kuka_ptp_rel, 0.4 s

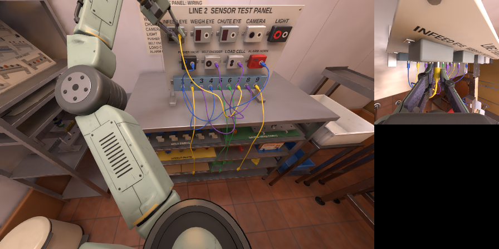R joints -56 115 59 49 -123 -97 -35, 815 148 1214, 42 -53 -74, 20 -74 64, 13. Torso joints 582. Base. Head 10 45. Camera 236 14 1314, 70 12 -71, 17 -99 0

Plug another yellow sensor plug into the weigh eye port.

PTP_REL {A1 0.02, A2 0.03, A3 -0.01, A4 -0.05, A5 0.00, A6 -0.02, A7 0.01}
GRIP(30.7)
SET_base({forward -0.3, left 0.0, turn_left 0.00})
